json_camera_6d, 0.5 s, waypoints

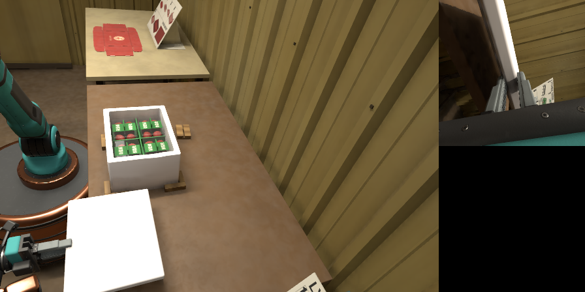R -396 263 738, 93 -10 34, 15 -74 -65, 19. Base. Camera 810, 15 -74 -65
{"arm": {"position": [-0.396, 0.263, 0.738], "rotation": [-0.323, -0.659, 0.679, 0.154, -0.745, -0.649], "gripper": 0.019}, "base": [0.000, 0.000, 0.000]}

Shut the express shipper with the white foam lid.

{"arm": {"position": [-0.378, 0.119, 0.692], "rotation": [-0.323, -0.661, 0.678, 0.157, -0.744, -0.650], "gripper": 0.000}, "base": [0.000, 0.000, 0.000]}
